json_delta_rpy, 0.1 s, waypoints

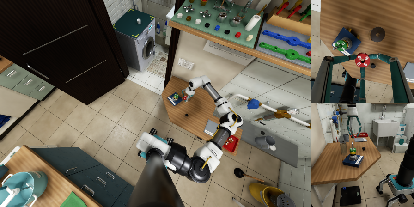R 571 -35 963, 0 -1 -100, -29 -96 1, 38, tips 0 -24 197, 22 15 199, -21 14 198. Base. Camera 28 19 1976, 31 18 -93, 48 -88 0

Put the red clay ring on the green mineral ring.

{"arm": {"position": {"x": 6.9, "y": 46.9, "z": 21.1}, "rotation": {"roll": 0.1, "pitch": -0.1, "yaw": 0.0}, "grip": 0.13, "thumb": {"thumb_x": 0.0, "thumb_y": 33.0, "thumb_z": -12.6}, "index": {"index_x": -43.0, "index_y": -31.0, "index_z": -23.0}, "middle": {"middle_x": 42.1, "middle_y": -27.1, "middle_z": -21.5}}, "base": {"forward": 0.0, "left": 0.4, "turn_left": 0.0}}
